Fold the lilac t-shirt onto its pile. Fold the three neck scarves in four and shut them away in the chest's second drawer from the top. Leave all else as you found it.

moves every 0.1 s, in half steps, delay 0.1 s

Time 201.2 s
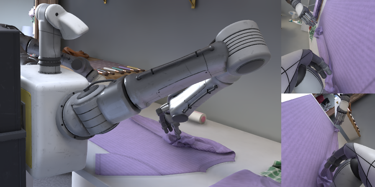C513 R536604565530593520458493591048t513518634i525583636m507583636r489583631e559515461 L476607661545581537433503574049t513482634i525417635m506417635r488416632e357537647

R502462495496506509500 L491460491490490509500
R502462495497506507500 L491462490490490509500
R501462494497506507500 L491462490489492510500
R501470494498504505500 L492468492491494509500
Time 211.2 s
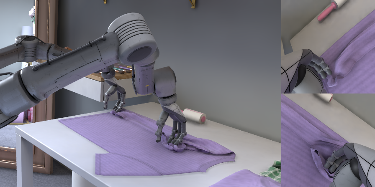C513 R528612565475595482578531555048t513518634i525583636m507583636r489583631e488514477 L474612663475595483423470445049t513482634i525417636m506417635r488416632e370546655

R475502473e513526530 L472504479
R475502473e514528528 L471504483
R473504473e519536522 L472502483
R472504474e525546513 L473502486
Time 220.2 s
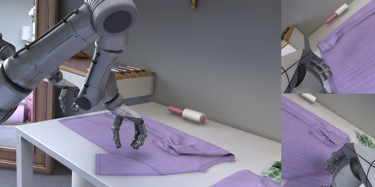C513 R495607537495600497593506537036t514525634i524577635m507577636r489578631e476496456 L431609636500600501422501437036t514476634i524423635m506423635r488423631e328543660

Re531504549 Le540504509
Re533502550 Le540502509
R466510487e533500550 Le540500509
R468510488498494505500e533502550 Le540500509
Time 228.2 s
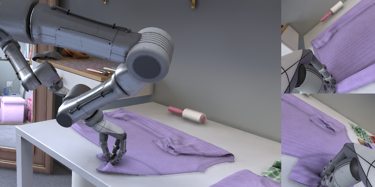C513 R483618530500600500597500526000t517542635i525554636m508556636r489551632e500521460 L432618635500600500420500440000t517460635i525446636m506447635r488449632e338529660

R500470500498492505500t506545475 L498492499497500507500t506457476
R502458501497492507500t506545475m497486492e506444507 L498486499495500506500t506457477
R505454502497492507500t506545475e506438507 L498482499495500506500t506457477
R510454507497490507500t506545475e505436509 L499484502496500509500t506457477
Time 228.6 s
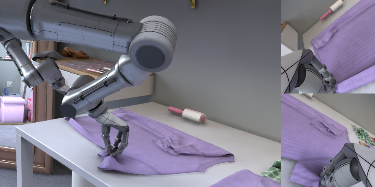C513 R485610531495600498595505530000t517542635i525554636m508556636r489551632e501515458 L433615636496600497421495439000t517460635i525446636m506447635r488449632e339526661

R513458510497490507500t506545475 L504486502496502509500t506457477
R518460513497490507500t506545475 L505486504496502509500t506457477
R520460513496492509500t506545475 L505484504497500507500t506457477
R522464514496492509500t506545475 L505486504495500506500t506457477
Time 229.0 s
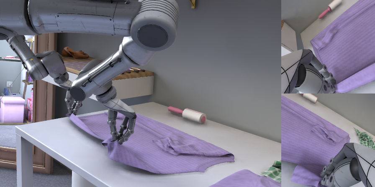C513 R489600534489599496592511537000t517542635i525554636m508556636r489551632e501502455 L434611637490599494421488440000t517460635i525446636m506447635r488449632e341521661

R524466519497490507500t506545475 L504488506494500508500t506457477
R528470521497490507500t506545475 L508488508496500509500t506457477
R531472523497492507500t506545475e501460547 L508490506496500509500t506457477
R533476524497492507500t506545475e502466549 L508492506497500507500t506457477
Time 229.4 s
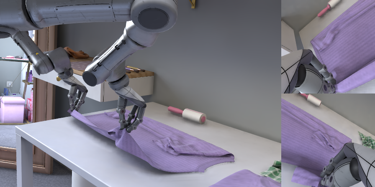C513 R495592540483598493588518543000t517542635i525554636m508556636r489551632e500492454 L436608638485598489422482440000t517460635i525446636m506447635r488449632e343516662

R533478524495492506500t506545475e503476552 L508492508497500507500t506457477
R535482524495492506500t506545475e504484559 L509494509496500509500t506457477e562490493
R536486527497490507500t506545475e506488566 L509494509494500508500t506457477
R536492527497490507500t506545475e506492570 L509498509494502508500t506457477
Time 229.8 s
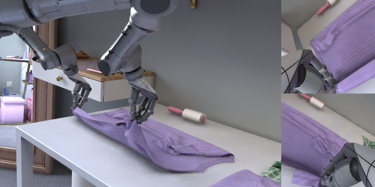C513 R503587546478597489584524548000t517542635i525554636m508556636r489551632e499483457 L439605640479597486423475441000t517459635i526446636m506447635r488449632e347511662

R538494528497492507500t506545475 L509500509497502507500t506457477
R539498526497492507500t506545475 L511500509497500507500t506457477
R539502526497492507500t506545475 L509502509496500509500t506457477
R537508525495492506500t506545475 L509502509496500509500t506457477
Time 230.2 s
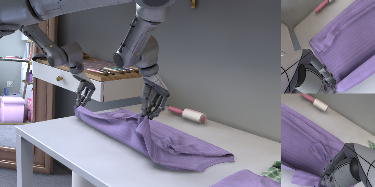C513 R512585553472595486579531553000t517542635i526554636m508556636r489551632e498479463 L442605643474595482424468443000t517459635i526446636m506447635r488449632e351508662

R537512525495492506500t506545475 L509504509497500507500t506457477
R535514524497492507500t506545475 L509508510497500507500t506457477
R533518524498492505500t506545475 L509508509497500507500t506457477
R527524523498490505500t506545475 L508508508495500506500t506457477
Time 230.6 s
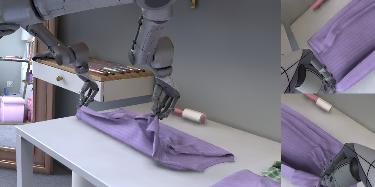C513 R520587560467593482573537557000t517542635i526554636m508556636r489551632e499479472 L444605645469592479426462444000t517459635i526446636m506447635r488449632e356507661

R519528522497488507500t506545475 L508512508494500508500t506457477
R510532522496488509500t506545475 L508514508496500509500t506457477
R502538521494488508500t506545475 L506514507497500507500t506457477
R490542517494484508500t506545475 L505516504497500507500t506457477
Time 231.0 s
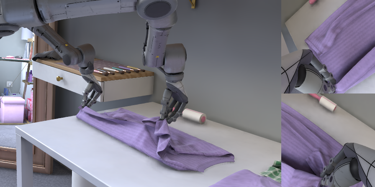C513 R528593566463590478567543561000t517542635i526554636m508556636r489551632e500485481 L447607647463590474429455446000t517459635i526446636m506447635r488449632e360507660

R479544517496482509500t506545475 L503516503497500507500t506457477
R468550514495482511500t506545475 L502516501496502509500t506457477
R455556513494478513500t506545475 L502518496496502509500t506457477
R443558514496476514500t506545475 L500520491494502508500t506457477
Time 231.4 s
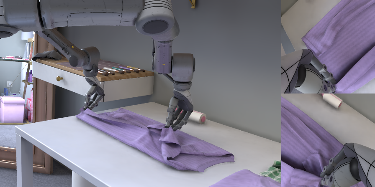C513 R533601570459587473560548564000t517542635i526554636m508556636r489551632e500496489 L449610649459586471432449447000t517459635i526446636m506447635r488449632e365509659

R431558517495474515500t506545475 L498520486494504508500t506457477
R418560518493472516500t506545475 L497520483495504506500t506457477
R402558518495468517500t506545475 L496520481495506506500t506457477e576542468
R394542516t506545475 L492514479t506457477e568538471
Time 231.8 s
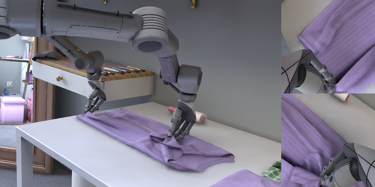C513 R536611571455584469553553566000t517543635i526554636m508556636r489551632e499509496 L449615650454583468435444449000t517459635i526446636m506447635r488449632e369512657

Rt506545475 Lt506457477
R388512516498474510500t506545475 L492500474499504502500t506457477
Rt506545475 Lt506457477
Rt506545475 L492502474497506501500t506457477
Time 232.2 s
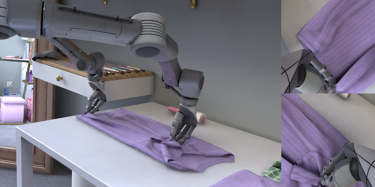C513 R537614571455583468551553567000t517543635i526554636m508556636r489551632e498512498 L450615650453582467436443449000t517459635i526446636m506447635r488449632e371512657

Rt506545475 Lt506457477
Rt506545475 L492502474t506457477
R389512518499476508500t505539479i494479490m497490494r500503500 L491500476500506500500t505463481i494521490m500508495r500496500
R392512516500478504500t501515493i498499498m499506499r500512501 L493500477502504496500t501486493i499499499m501492499r500484502
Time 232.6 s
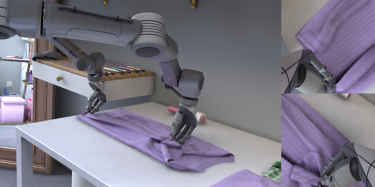C513 R537614571455584468552553567000t517543635i526554636m508556636r489551632e498513498 L450615650453582467435443449000t517459635i526446636m506447635r488449632e371512657

R400512513504482500500t497485499i501522501m499523500r500529501e478544554 L491500481507504490500t497514499i501478500m500477500r500475501
R413510509507486494500t495472499i500527500m500528500r500533501 L491502485511504485500t496527500i500472500m500474500r501475500
R422508507506490492500t495467500i499523499m500522500r500521499 L491502490512502483500t495530501i499478499m499480500
R429510503507496490500t497483500i499514499m500510500r500508498 L491502490512500483500t497515500i499487499m500488500r500489499
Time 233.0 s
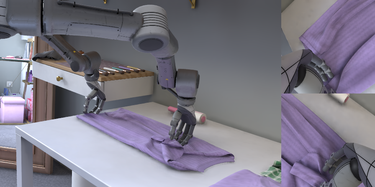C513 R537614571463589473557545569037t514525634i526578636m506580635r489583633e499508496 L450615650461588473430453446037t514476634i526423636m507422635r489422633e367511658

R436510502508500492500t499496500i499505499 L492504492511500485500i499490499
R443510501504500495500i500502500 L494504493509502489500r500496499
R447508501503502499500 L493506497506500492500i500495500
hold
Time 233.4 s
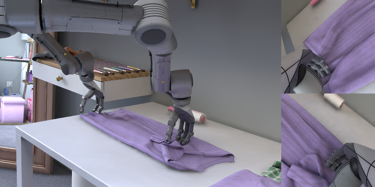C513 R537614572471593479562535570054t513516634i525586635m506586635r489586631e500503492 L450615649471594480425465443055t513485634i524413635m506414635r489414632e362513659

hold
L495504498
Li500499501
Li500500501
hold
R446506504
hold
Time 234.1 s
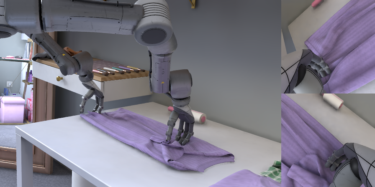C513 R537614572471594479563534570054t513516634i525586636m506586635r489586631e500503492 L450615649472594480425466443055t513485634i525413636m507414635r489414631e360514660

Li501500500
hold
Li500501500
hold
R450508500501500503500 L495506498502500501500
R457506498503506497500 L495504498506500496500
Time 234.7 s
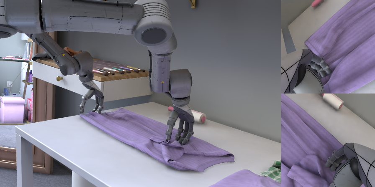C513 R537613572471594480563534570054t513516634i525586636m506586635r489586631e500503492 L450615649472594480425466443055t513485634i525414636m507414635r489414631e360514660

R472500499509506484500 L493502497509502489500
R482496496514500473500 L491502496514502482500e517534492
R476504489515500472500e498548510 L490502493517500477500e510540493
R471510487518508475500e499564502 L492502494518500475500e508546492
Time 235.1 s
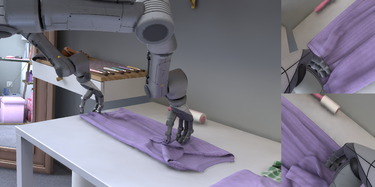C513 R537613572482597486567523571054t513516634i525586636m506586635r489586631e501501487 L450615649481597487422477441054t513485634i525414636m507414635r489414631e356516660

R476510489518506475500 L492504494517500477500
R480510491518504475500 L492504494517500477500
R484512491518506475500 L491506496517500477500
R487510490518506473500 L492504494518500475500
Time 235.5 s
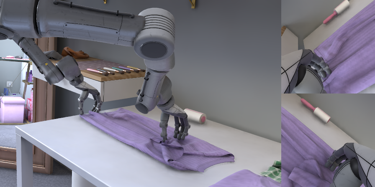C513 R535612573501600501573498568054t513516634i525586636m506586635r489586631e502512474 L450614649499600500420500440054t513485634i525414636m507414635r489414631e348523660

R490508493517506477500 L492504494518500475500
R500508500512504483500 L494506495514500478500
R512508508507502490500e491544549 L500508500512500483500
R523506512e494528558 L513506510
